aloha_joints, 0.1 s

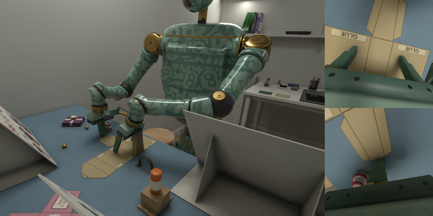R joints 16 32 -13 108 86 -137 -8, 403 -314 12, -1 0 -100, 99 -16 -1, 0. L joints 63 -5 -86 71 83 -75 3, 411 -164 16, -1 -38 -93, -100 3 0, 100. Torso joints 323. Base. Camera 954 333 454, -81 -47 -34, -52 85 4
[1.104, -0.082, -1.505, 1.242, 1.451, -1.309, 0.061, 0.91, 0.285, 0.552, -0.227, 1.883, 1.506, -2.392, -0.136, 0.00, 0.323, 0.000, 0.000, 0.000]

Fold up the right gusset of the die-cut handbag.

[1.097, -0.083, -1.507, 1.233, 1.441, -1.300, 0.055, 0.91, 0.421, 0.624, -0.353, 1.768, 1.755, -2.471, -0.008, 0.00, 0.321, 0.000, 0.000, 0.000]
